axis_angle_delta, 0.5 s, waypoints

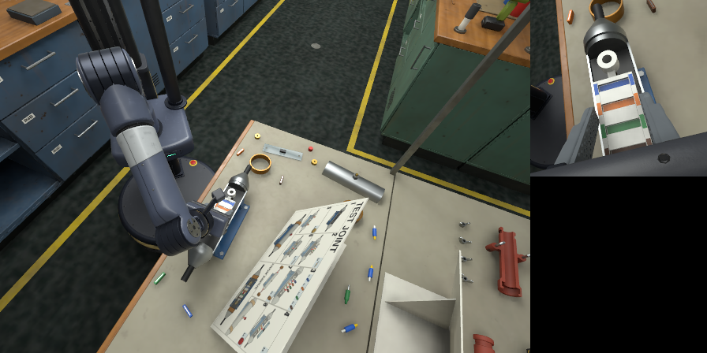R 513 194 114, -49 46 -74, 69 72 0, 48. Base. Camera 849 149 785, -50 26 -83, 35 93 8

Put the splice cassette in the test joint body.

position: -0.1 0.0 -1.9; rotation: -0.72 -0.64 0.25 1.5; gripper: 4.5
base: 0.0 0.0 0.0
